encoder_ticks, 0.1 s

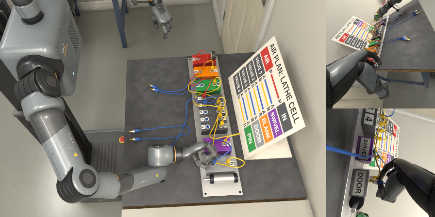R joints 30 66 -76 87 -65 -48 87, 615 -316 84, 77 -51 -39, 63 71 33, 1, tips 16 32 108, 24 54 110, 6 45 63, -14 43 56. L joints 77 103 -124 107 -20 26 80, 438 353 123, 0 1 -100, -57 82 1, 39, tips 17 -8 116, 27 -85 117, 6 -44 75, -13 -40 66. Torso joints 722. Base. Camera 452 -737 1137, -2 54 -84, 100 -4 -5
2387,2800,1180,3040,1304,1502,3040,1,16,32,108,24,54,110,6,45,63,-14,43,56,2929,3217,637,3268,1824,2349,2957,39,17,-8,116,27,-85,117,6,-44,75,-13,-40,66,722,0,0,2048

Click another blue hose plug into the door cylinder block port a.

2386,2791,1179,3028,1298,1502,3046,0,19,45,102,23,41,101,6,45,63,-14,43,57,2929,3216,638,3268,1824,2349,2957,40,17,-8,116,27,-85,118,6,-44,75,-13,-40,66,722,0,0,2048
